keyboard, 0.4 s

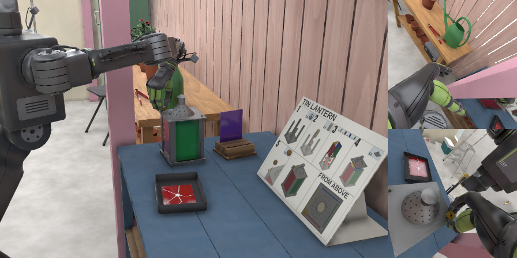R -114 438 1447, 1 100 0, -55 1 -83, 18, tips 15 30 124, 23 64 125, 6 63 124, -9 40 62, -21 39 56. L -507 296 1646, 78 46 -42, -26 -37 -89, 96, tips 15 12 123, 21 -106 124, 4 -106 125, -13 -107 122, -28 -104 102. Base. Camera 1427, 0 34 94, 100 0 0

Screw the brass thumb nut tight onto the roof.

R> f1 s1 e46 x15 thumb 0 2 0 ring 0 0 -3 little 0 0 -2 L> d1
